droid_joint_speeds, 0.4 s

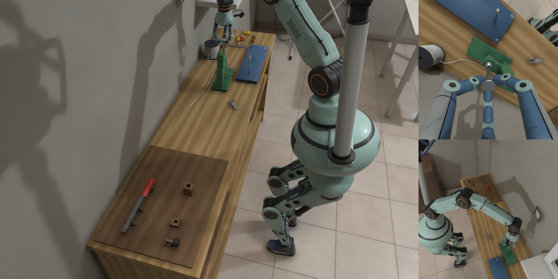R joints 40 39 67 7 67 -135, 463 -393 235, 1 -1 -100, -4 100 -1, 20, tips 0 -18 147, 17 9 147, -15 9 146. Torso joints 246. Base. Camera 89 1068 1018, 22 -68 -70, -96 -28 -2

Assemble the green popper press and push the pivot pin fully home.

[-0.01, 0.08, 0.09, 0.01, -0.16, -0.01, 0.96, 0.000, 0.000, 0.000, 0.000, 0.000, 0.000, 0.000, 0.000, 0.000, 0.000, 0.000, 0.000, 0.000]
